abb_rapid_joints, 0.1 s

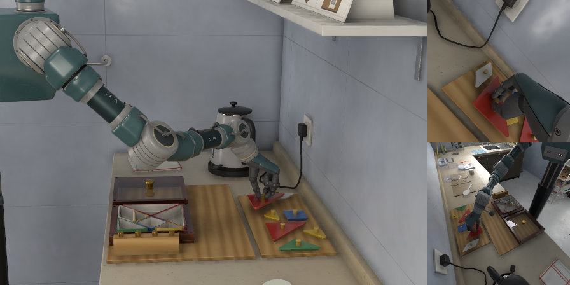R joints 43 18 -49 64 19 -56 39, 680 -87 56, 0 0 -100, 100 0 0, 6, tips 15 35 124, 24 56 126, 6 56 125, -10 40 61, -21 40 55. Torso joints 817. Base. Camera -150 -1790 744, 35 90 -27, 93 -36 2
MoveAbsJ [42.9,17.6,-49.2,64.3,18.8,-56.3,38.8], vmax, fine, tool0;
g_MoveTo 6.1;
Set_thumb [15.3,35.0,124.1];
Set_index [24.3,55.9,125.8];
Set_middle [6.2,56.2,125.1];
Set_ring [-9.7,39.9,60.8];
Set_little [-20.9,40.1,54.9];
Set_torso [816.7];
Set_base [0.0,0.0,0.0];

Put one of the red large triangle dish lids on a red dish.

MoveAbsJ [43.3,17.9,-49.0,65.4,19.2,-57.6,38.5], vmax, fine, tool0;
g_MoveTo 0.0;
Set_thumb [16.3,44.5,121.1];
Set_index [22.3,49.4,123.8];
Set_middle [6.2,52.6,123.6];
Set_ring [-9.7,39.9,58.8];
Set_little [-20.9,40.0,52.9];
Set_base [0.1,0.0,0.0];
